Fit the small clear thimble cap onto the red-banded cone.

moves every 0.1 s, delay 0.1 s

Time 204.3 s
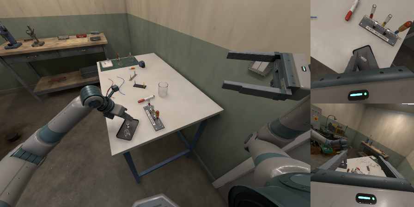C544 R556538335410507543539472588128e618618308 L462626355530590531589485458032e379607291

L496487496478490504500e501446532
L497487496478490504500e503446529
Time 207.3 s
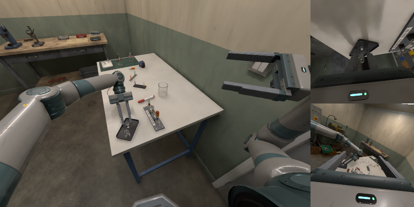C544 R556539334410507543539472588128e618618308 L460632349523570433595500533032e404565322

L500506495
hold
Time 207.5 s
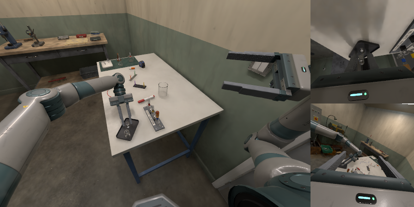C544 R556539335410507543539472588128e618618308 L460634348523570433594500533032e403566321

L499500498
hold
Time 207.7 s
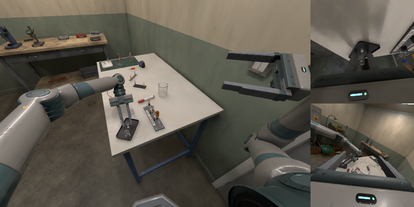C544 R556539335410507543539472588128e618618308 L460634348523570433594500533032e403567321

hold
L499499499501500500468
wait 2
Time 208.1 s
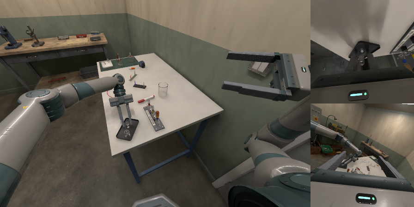C544 R556539335410507543539472588128e618618308 L460634348523571433594500533025e403567321

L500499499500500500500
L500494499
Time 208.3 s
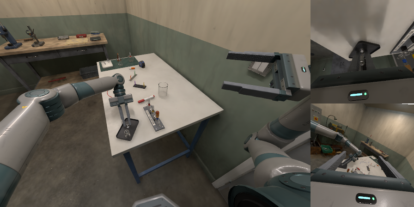C544 R556539335410507543539472588128e618618308 L460634348523571434594500533019e402567321

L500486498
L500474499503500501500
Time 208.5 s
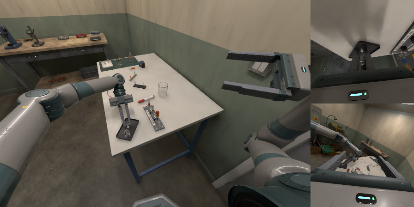C544 R556539335410507543539472588128e618618308 L460634348523571433594500533019e403566321

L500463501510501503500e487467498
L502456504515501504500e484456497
